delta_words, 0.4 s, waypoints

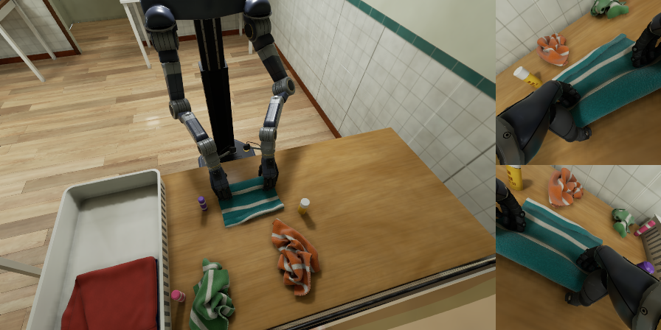R -106 913 532, 16 98 8, 26 3 -96, 66, tips 15 6 125, 21 87 125, 4 87 125, -13 87 122, -27 88 110. L 61 913 576, -17 98 -1, -25 -4 97, 65, tips 15 -7 124, 21 -87 125, 4 -87 125, -12 -87 121, -28 -88 110. Base. Camera 1733, -1 80 59, 100 1 0

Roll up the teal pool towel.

R down 3 away 1 tipaway 1 close 14t500506500i500491500m500492500r500492500l500498500 L down 3 tipleft 1 close 16t500492500i500509500m500507500r500507500l500503500
